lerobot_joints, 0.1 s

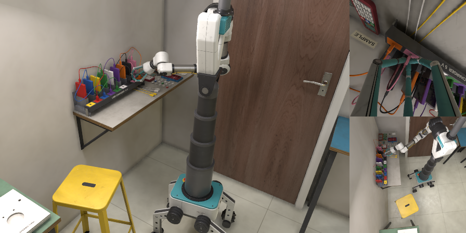R joints -5 31 -22 109 -13 -55 -39, 584 -331 908, 76 -17 -62, 18 98 -4, 3, tips 0 -10 199, 4 6 198, -4 5 198. Torso joints 518. Base. Camera -279 1321 1737, 27 -81 -52, -94 -34 4
{"j1.pos": -5.2, "j2.pos": 31.3, "j3.pos": -22.4, "j4.pos": 109.5, "j5.pos": -12.9, "j6.pos": -54.7, "j7.pos": -39.5, "grip.pos": 2, "thumb_x.pos": 0.0, "thumb_y.pos": -10.2, "thumb_z.pos": 198.7, "index_x.pos": 3.7, "index_y.pos": 5.5, "index_z.pos": 197.9, "middle_x.pos": -4.2, "middle_y.pos": 5.3, "middle_z.pos": 197.6, "t1.pos": 518.4, "forward.pos": 0.0, "left.pos": 0.0, "turn_left.pos": 0.0}

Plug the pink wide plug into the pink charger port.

{"j1.pos": -5.6, "j2.pos": 31.2, "j3.pos": -22.4, "j4.pos": 109.5, "j5.pos": -13.2, "j6.pos": -54.5, "j7.pos": -39.3, "grip.pos": 12, "thumb_x.pos": 0.0, "thumb_y.pos": 11.4, "thumb_z.pos": 189.9, "index_x.pos": -18.0, "index_y.pos": -9.9, "index_z.pos": 185.9, "middle_x.pos": 16.9, "middle_y.pos": -10.1, "middle_z.pos": 186.5, "t1.pos": 518.3, "forward.pos": 0.0, "left.pos": -0.1, "turn_left.pos": 0.0}
